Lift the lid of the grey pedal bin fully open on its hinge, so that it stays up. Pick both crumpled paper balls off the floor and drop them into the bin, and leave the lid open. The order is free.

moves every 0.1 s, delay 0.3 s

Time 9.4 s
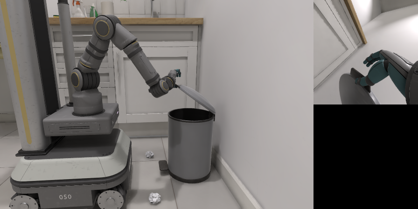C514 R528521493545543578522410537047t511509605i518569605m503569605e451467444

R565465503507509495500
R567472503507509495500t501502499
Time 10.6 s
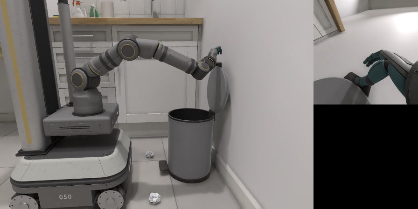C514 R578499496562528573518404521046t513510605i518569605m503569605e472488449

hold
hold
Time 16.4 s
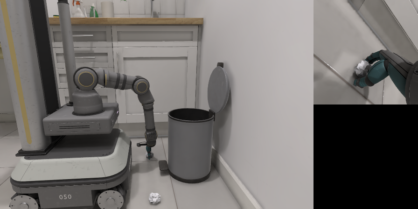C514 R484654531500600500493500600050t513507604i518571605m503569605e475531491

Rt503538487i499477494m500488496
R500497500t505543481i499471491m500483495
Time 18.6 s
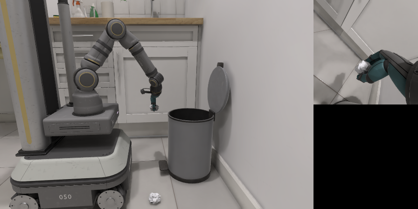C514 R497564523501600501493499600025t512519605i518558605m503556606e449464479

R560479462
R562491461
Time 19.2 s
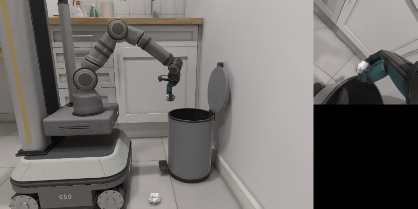C514 R521554508500600500493500600025t512519605i518559606m503556606e458470476

R528534482
R518529489t500506499m500497499
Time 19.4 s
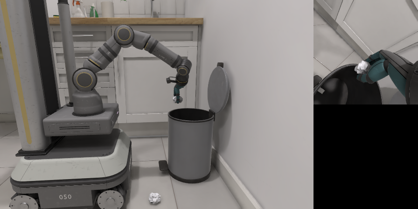C514 R531557503499600500493500600025t512519605i518559606m503556606e466477474

R510519494t500498501i500504501m500505501
R505511497t500484501i500518501m500520501
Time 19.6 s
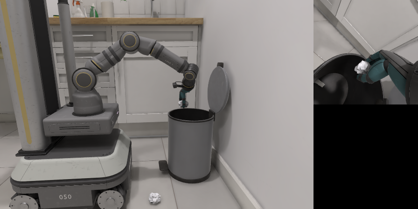C514 R536563499499600500493500600025t512519605i518559606m503556606e471483474

R502505499t501475499i499524499m500525500
Rt501477497i499523497m500524498
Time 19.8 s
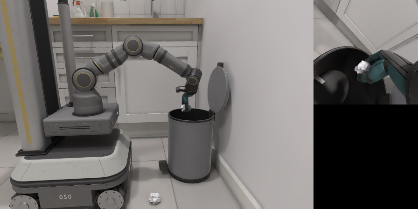C514 R538567498500600500493500600028t512518605i518560606m503558606e473487473

Rt500485497i500514497
Rt500494499i500506499
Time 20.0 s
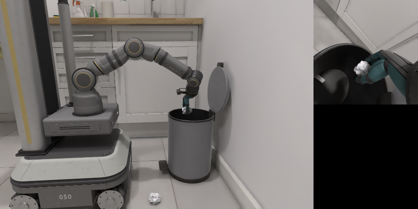C514 R538568498500600500493500600055t512506606i518574607m503573607e473487473

Ri500501500m500502499
hold
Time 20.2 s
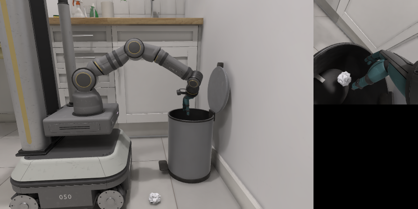C514 R539569498500600500493500600080t513493604i518586605m503585606e473487473

hold
hold
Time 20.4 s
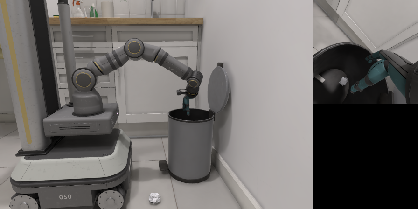C514 R539569498500600500493500600080t513491604i518588605m503587605e473487473

hold
hold
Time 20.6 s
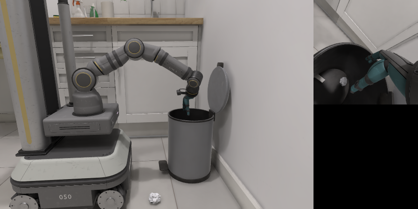C514 R539569498500600500493500600080t513492604i518587605m503587605e473487473

hold
hold
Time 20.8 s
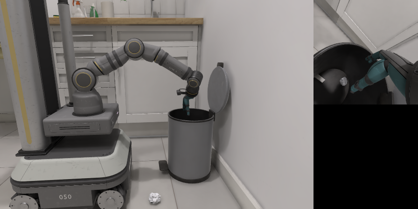C514 R539569498500600500493500600080t513492604i518587605m503587605e473487473

R496490494
R491481486
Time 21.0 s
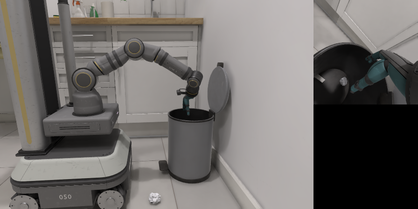C514 R539569498500600500493500600080t513492604i518587605m503587605e473487473

R483471474
R476468463
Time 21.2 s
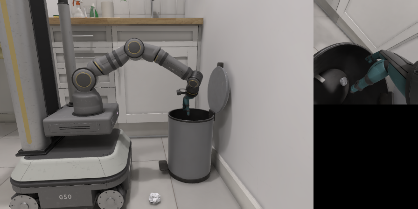C514 R538568497500600500493500600080t513492604i518587605m503587605e473487473

R468471452
R463479444
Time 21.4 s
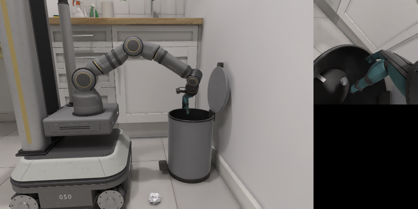C514 R536564494500600500493500600080t513492604i518587605m503587605e471483472

R460488439
R459495437
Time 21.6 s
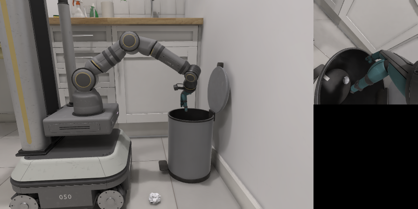C514 R532559487501600500493500600080t513492604i518587605m503587605e467478469

R459503437e486486483
R459511438
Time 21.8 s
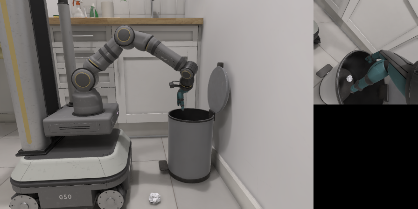C514 R524556475501600500493500600080t513492604i518587605m503587605e463473466

R461522441
R464533445
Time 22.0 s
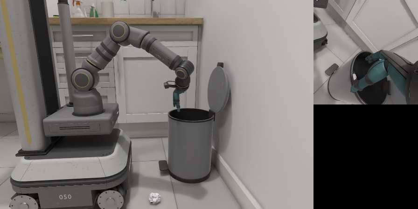C514 R519557468501600500493500600080t513492604i518587605m503587605e460470463

R468545452
R472554459
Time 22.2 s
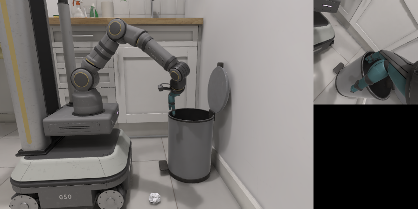C514 R513559458501600501493500600080t513492604i518587605m503587605e459469460

R477562468
R481567475
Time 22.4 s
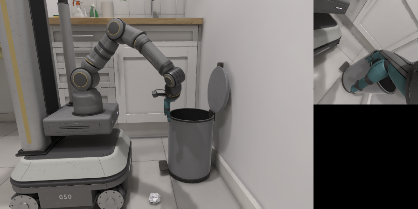C514 R508566450500600501493499600080t513492604i518587605m503587605e461471456

R485570481e526541480
R487572484e525546481
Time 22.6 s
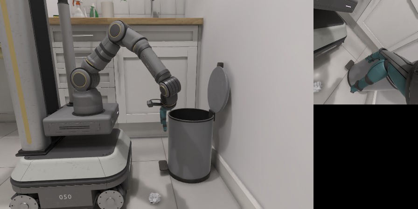C514 R504575444500600501493499600080t513492604i518587605m503587605e464475453

R489573486
R489573487
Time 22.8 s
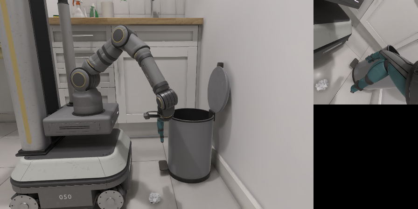C514 R501589440500600501493499600080t513492604i518587605m503587605e468481449

R490573488
R490572488
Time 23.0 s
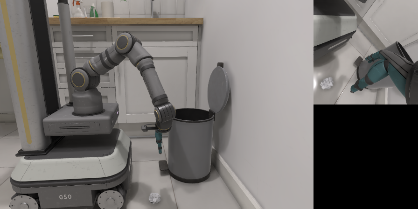C514 R499601437500600501493499600080t513492604i518587605m503587605e472489446

R491567489
R491560490e503553487
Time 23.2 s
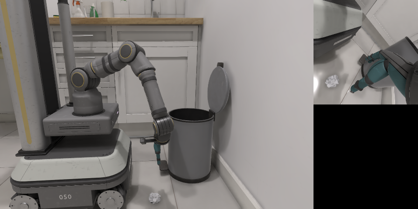C514 R498610436500600501493499600080t513492604i518587605m503587605e475498442

R493547492
R495534494
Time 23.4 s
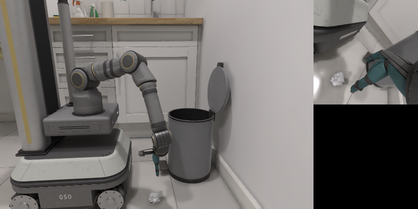C514 R496621434500600501493499600080t513492604i518587605m503587605e476507439

R497520497
R499511498
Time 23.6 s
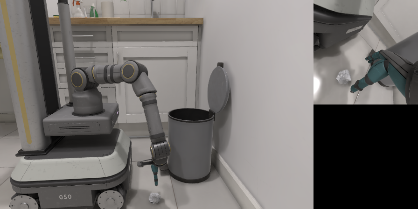C514 R495631432500600501493499600080t513492604i518587605m503587605e476515437

hold
hold
